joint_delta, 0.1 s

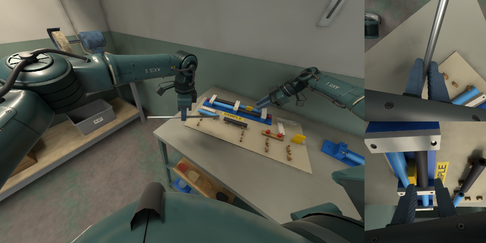R joints 79 68 -82 54 -60 73 99, 539 -513 895, 35 42 -84, -85 51 -9, 27. L joints 102 -7 -102 63 -74 84 -31, 481 -97 941, 0 0 -100, 99 -16 0, 9. Torso joints 340. Base. Head -11 44. Camera 111 -15 1273, 71 -15 -69, -20 -98 0

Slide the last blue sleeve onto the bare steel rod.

R500501500502500499500500 L501501500501500501500491 B499499499
